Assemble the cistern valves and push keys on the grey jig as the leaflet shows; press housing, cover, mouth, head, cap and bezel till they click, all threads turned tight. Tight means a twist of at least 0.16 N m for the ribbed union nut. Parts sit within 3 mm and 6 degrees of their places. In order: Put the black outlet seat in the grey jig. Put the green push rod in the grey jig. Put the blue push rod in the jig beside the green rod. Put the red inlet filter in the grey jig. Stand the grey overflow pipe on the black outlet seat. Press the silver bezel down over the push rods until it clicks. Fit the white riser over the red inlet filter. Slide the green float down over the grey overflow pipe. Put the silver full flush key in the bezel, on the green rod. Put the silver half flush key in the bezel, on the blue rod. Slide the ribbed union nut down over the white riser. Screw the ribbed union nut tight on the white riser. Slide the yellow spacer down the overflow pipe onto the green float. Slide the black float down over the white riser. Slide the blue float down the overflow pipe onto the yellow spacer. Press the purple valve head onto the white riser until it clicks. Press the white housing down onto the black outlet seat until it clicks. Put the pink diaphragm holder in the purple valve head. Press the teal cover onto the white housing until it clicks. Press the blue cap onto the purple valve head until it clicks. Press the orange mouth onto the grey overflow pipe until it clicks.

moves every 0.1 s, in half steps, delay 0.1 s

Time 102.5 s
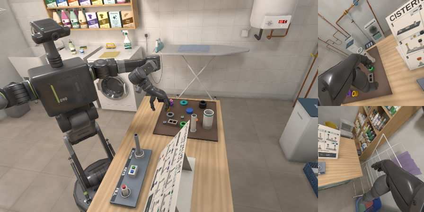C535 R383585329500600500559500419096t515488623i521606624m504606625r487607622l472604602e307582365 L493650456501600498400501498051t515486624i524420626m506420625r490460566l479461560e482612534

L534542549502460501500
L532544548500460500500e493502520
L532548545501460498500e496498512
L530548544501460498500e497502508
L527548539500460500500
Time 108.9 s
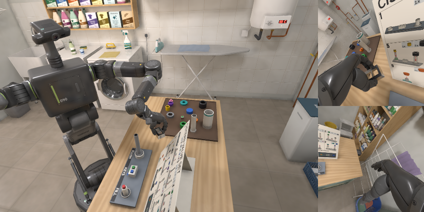C535 R383586329500600500559500419096t515488623i521606624m504606625r487607622l472604602e307583365 L486667423500600501409500459033t515478624i523430626m507430625r490458556l478459551e483605487

L439498407500536500500e472498421
L433508411500538500500e470504425
L428512415497538500500e468506431
L425522422497536500500e466510434
L422530427499536502500e462514433
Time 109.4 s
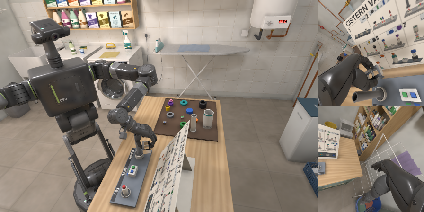C535 R383585328500600500559500419096t515488623i521606624m504606625r487607622l472604602e307582365 L469670401500600501400500490033t515478624i523430626m507430625r490458556l478458551e476606469

L425540437500536500500
L431546446498536499500
L450548464497530500500
L471544479499522502500
L489526495499512502500
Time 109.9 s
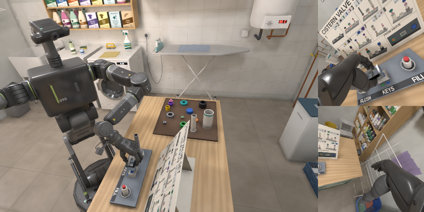C535 R383586328500600500559500419096t515488623i521606624m504606625r487607622l472604602e307582365 L455681388500600501402500518033t515478624i523430626m507430625r490458556l478458551e469612458

hold
L500498503498502499500
hold
hold
L503506502497498500500
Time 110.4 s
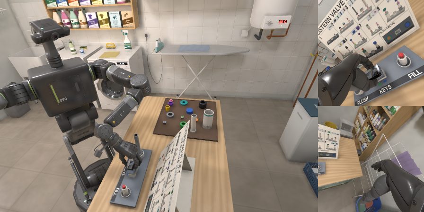C535 R383585328500600500559500419096t515488623i521606624m504606625r487607622l472604602e307582365 L454683388500600500402500520033t515478624i523430626m507430625r490458556l478458551e469613458

L507514505494498501500
L507520505
L504520505
L500520503
L499520502498500499500e496504495
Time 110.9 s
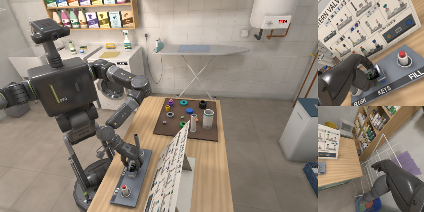C535 R383585328500600500559500419096t515488623i521606624m504606625r487607622l472604602e307582365 L455688388500600498402500519033t515478624i523430626m507430625r490458556l478458551e469616459

L499520502e495506494
L500520503
L500524503
L500530503
L499530504
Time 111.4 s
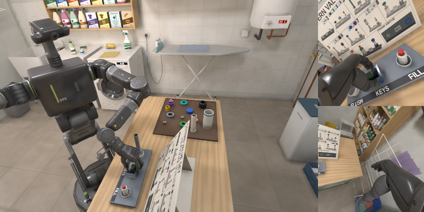C535 R383585329500600500559500419096t515488623i521606624m504606625r487607622l472604602e307582365 L455690388501600497402502519033t514479624i523431625m506431624r490458556l478458551e468617458

L499528504
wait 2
L499524504t502478494i499511497m500510497
L499518504503500502500t500499500i500500501m500501500
L499514504t500501500i500499500m500499500
L498506503t500501500i500498500m500498500
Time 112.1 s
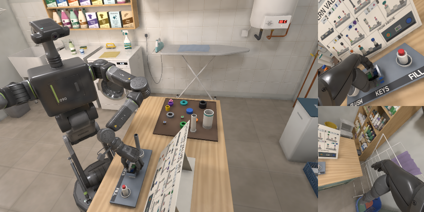C535 R383586329500600500559500419096t515488623i521606624m504606625r487607622l472604602e307582365 L455691388500600498402501519037t514481624i523430626m507429624r490458556l478458551e468617458

L498494503t500501500i500498499m500498500
L499482504t500502500i500497500m500498500
L503466507t501506500i500492500m500492501r500500503l500501503
L509450511t501505500i500494500r500501503
L534438529500502500500t501502500m500495501r500502507l501502506e531458536
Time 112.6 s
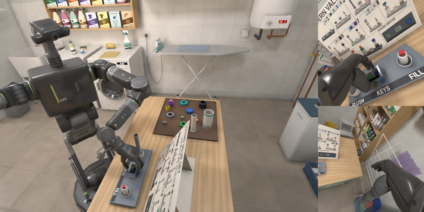C535 R383585329500600500559500419096t515488623i521606624m504606625r487607622l472604602e307582365 L456686388500600498402501519049t515486624i523422625m507422625r490458558l478459553e470615460

L560434547l500501504e543452560
L576434562500502500500m500501500r500500504l500500503e551454583
L580434567500502500500t500499500m500501500r500500502l500500502e547460590
L579438568502504501500r500500502e539466589
L579438568r500500502e533468592
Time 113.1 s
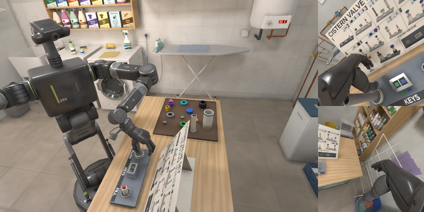C535 R383585329500600500559500419096t515488623i521606624m504606625r487607622l472604602e307582365 L473670402500600498402501521049t515485624i523422625m507421625r490460564l478460558e481603479

L579442571l500500501e528474601
L578442570500502500500e521478598
L577448575501504498500e514480598
L576450576501504498500l501500501
L576454579500504500500
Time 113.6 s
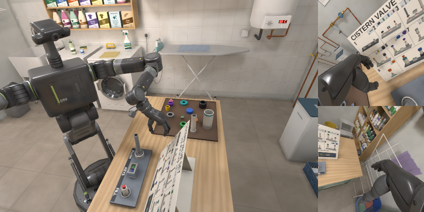C535 R383586329500600500559500419096t515488623i521606624m504606625r487607622l472604602e307583365 L493656421500600498403501524049t515485624i523422625m507421625r490460566l478461559e486598505

L578458580502504501500
L578468583503504500500
L580476584501504498500e489508588
L584488582500504500500e485508583
L586498579500504500500
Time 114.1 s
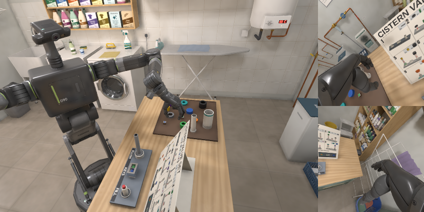C535 R383585329500600500559500419096t515488623i521606624m504606625r487607622l472604602e307582365 L514649441500600499404500528049t515485624i523422625m507421625r490460566l479461560e483600528

L589512575501504498500
L589518571501504498500
L589528568501504498500
L581534558500504500500
L562540544500504500500
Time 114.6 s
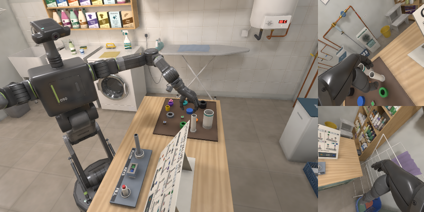C535 R384585329500600500559500419096t515488623i521606624m504606625r487607622l472604602e307582365 L536656459499600500405499531049t515485624i523422625m507421625r490460566l479461560e480604539

L539538528
L518524513
hold
hold
hold
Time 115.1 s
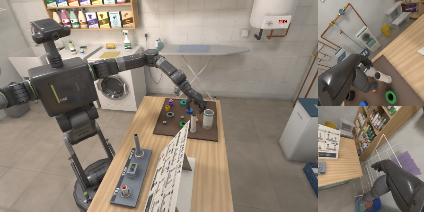C535 R384585329500600500559500419096t515488623i521606624m504606625r487607622l472604602e307582365 L542661462499600500405500532049t515485624i523421625m507421625r490460566l479461560e480605540

hold
L496510499501500498500
L494526498t501489499i500505500m500505499r500500499l500500499
L494538498t500498500i500502500m500502500r500500501l500501500
L496542499t500493500i500503500m500503500r499500500
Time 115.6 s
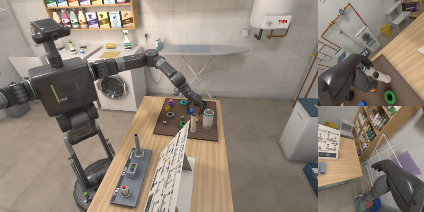C535 R384585329500600500559500419096t515488623i521606624m504606625r487607622l472604602e307582365 L541666462500600500405500532040t516479624i523424625m507424625r490460566l479461559e480606539

L497536500t501481496i499510499m499510498r500500498l500500498
L497526500t500496500i500502500m500502500r500500499l500499500
L497512500t500506501i501498501m500498501r500500501
Lt499512502l500500501
L497498500r500500501
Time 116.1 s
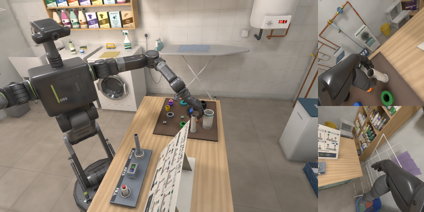C535 R384585329500600500559500419096t515488623i521606624m504606625r487607622l472604602e307582365 L541672462500600500405500532038t515479624i524426626m506426625r490460566l479460559e481607538

Lt500503500
hold
Lt500493500i500507500m500505500
Lt500494500
Lt500494500i500508499m500506500
Lt500495500i500508499m500506500
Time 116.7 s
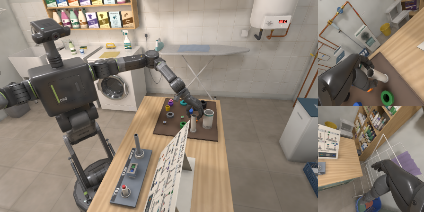C535 R384585329500600500559500419096t515488623i521606624m504606625r487607622l472604602e307582365 L541672462500600500405500532031t515477625i524431626m506430626r490460566l478461559e481607538

Lt500495500i500507500m500505500
Lt500500499i499500500m500506500
L494486498m500503500
L489470495t501491498i499505498m500503498r500500499
Re500502500 L471454482500502500500t501483497i499509498m500504497r500500497l501500497e498486503
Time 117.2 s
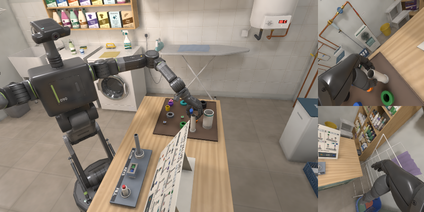C535 R384585329500600500559500419096t515488623i521606624m504606625r487607622l472604602e307582365 L541671462500600500405500532027t515477624i523434626m506435626r490460566l478461559e481607538

L444448465500504500500t501487498i500507499m500503498e500484500
L418448449t501487497i499508498m500505498r500500497e503488492
L409454442500504500500t501487497i499509498m500506498r500500497l501500498e506490482
L410458441t501485496i498510497m500507498l501500498e509486470
L409460438500504500500t502483496i498510497r500500497l500500498e511482464
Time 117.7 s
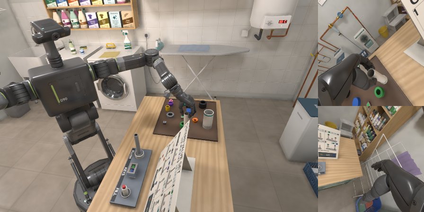C535 R383585329500600500559500419096t515488623i521606624m504606625r487607622l472604602e307583365 L525660451500600500406500535024t515474624i524435626m507435625r490460562l479461556e482604536

L411462439t502482495i498511497m499508497r500500497l500500498e512482459
L409462438500504500500l500500498e513482448
L412462435500504500500r500499497l500499498e512476442
L416460432500504500500
L421462429502506501500
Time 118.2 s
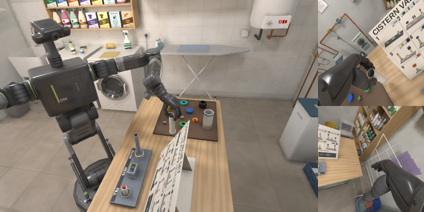C535 R383585329500600500559500419096t515488623i521606624m504606625r487607622l472604602e307583365 L503651435501600500407501538023t515474624i524435626m506436625r490460558l479460552e485598522

L425464419502506501500r499499499l500499499
L432474412500506500500t502484496i498510497m500506498
L437482409500506500500t502487497i498509497m500505498r500499499l500499499e493474399
L439490407499506502500r500498499
L440494405499506502500
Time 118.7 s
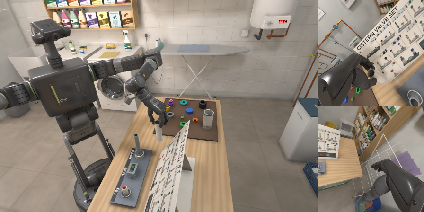C535 R383585329500600500559500419096t515488623i521606624m504606625r487607622l472604602e307582365 L486644413501600501409500542024t515474624i524435626m506435625r490458556l478458551e484592498

L437500406500506500500
L436502408e468496396
L433504411498504499500e462496399
L432506412e455498401
L432506412e450504405
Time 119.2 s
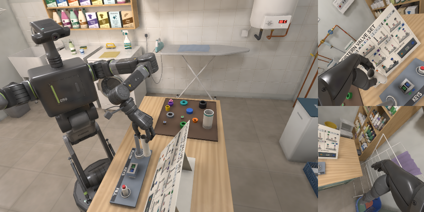C535 R383585328500600500559500419096t515488623i521606624m504606625r487607622l472604602e307582365 L470645389500600501411500546024t515474625i524435626m506436625r490457556l478458551e476591472

L431508411498502499500e443506408
L434510414498504499500t501485496e439512413
L436512418t501483495i499510497m500506498e436516420
L442514429499504502500t501481495i499511497e439518430
L457516447m500507498e449514447
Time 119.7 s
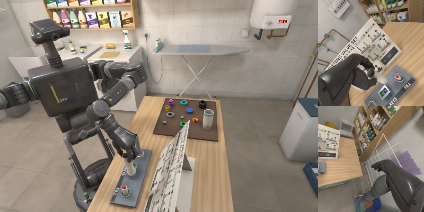C535 R383585328500600500559500419096t515488623i521606624m504606625r487607622l472604602e307583365 L454648367501600501412500548023t515474624i524435626m506435625r490457556l478458551e461594451

L473512469t502482495
Lt502485496m500506498
L499500502t502488497i498509497m501505498
L502498504498502499500
Lm500505498
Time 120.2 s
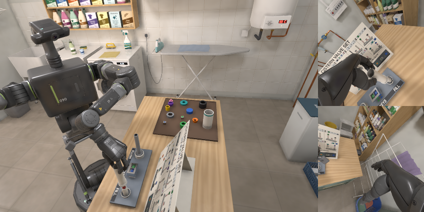C535 R383585329500600500559500419096t515488623i521606624m504606625r487607622l472604602e307582365 L449651361500600501413500549024t514474624i524436626m506435625r490457556l478458551e457595447

L500498503498500499500t502486497
L502506504493500503500
L507514505489500505500
L508520506
L504522505
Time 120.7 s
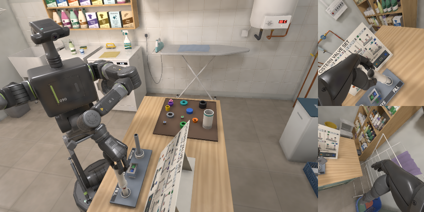C535 R383585328500600500559500419096t515488623i521606624m504606625r487607622l472604602e307582365 L450653360499600496413501549024t514474624i524436625m506435625r490457556l478458551e459597449

L499524504
L498528503
L499542502
L500554503
L502556504e498530496
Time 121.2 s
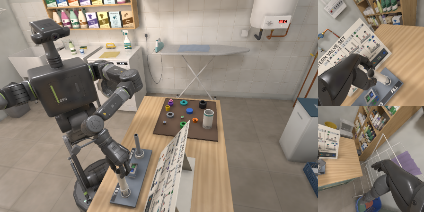C535 R383585328500600500559500419096t515488623i521606624m504606625r487607622l472604602e307582365 L450661360499600496413501549024t514474624i524436625m506435625r490457556l478458551e459603448

L502546504e496522495
L500526503e497510498
hold
hold
hold
